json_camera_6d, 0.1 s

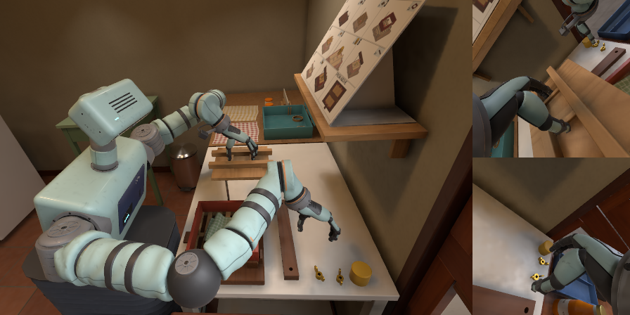R 212 198 663, 7 83 55, 94 13 -32, 66, tips 12 0 104, 17 78 105, 3 79 105. L 16 0 810, 8 83 55, -100 4 9, 62, tips 13 -3 105, 18 -77 106, 3 -78 106. Base. Camera 1455, -8 -83 -55
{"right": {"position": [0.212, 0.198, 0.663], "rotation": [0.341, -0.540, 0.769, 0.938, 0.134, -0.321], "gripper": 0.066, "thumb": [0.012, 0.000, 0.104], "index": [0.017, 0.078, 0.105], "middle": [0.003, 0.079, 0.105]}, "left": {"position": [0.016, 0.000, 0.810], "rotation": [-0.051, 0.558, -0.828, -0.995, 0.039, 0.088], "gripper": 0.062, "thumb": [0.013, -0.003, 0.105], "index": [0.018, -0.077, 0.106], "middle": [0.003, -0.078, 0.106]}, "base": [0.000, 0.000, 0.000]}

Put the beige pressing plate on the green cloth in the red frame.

{"right": {"position": [0.258, 0.213, 0.644], "rotation": [0.397, -0.537, 0.745, 0.914, 0.159, -0.372], "gripper": 0.066, "thumb": [0.013, 0.001, 0.104], "index": [0.017, 0.079, 0.105], "middle": [0.004, 0.078, 0.105]}, "left": {"position": [0.019, 0.028, 0.762], "rotation": [-0.062, 0.553, -0.831, -0.994, 0.039, 0.100], "gripper": 0.047, "thumb": [0.015, -0.033, 0.101], "index": [0.017, -0.057, 0.105], "middle": [0.003, -0.070, 0.105]}, "base": [0.000, 0.000, 0.000]}
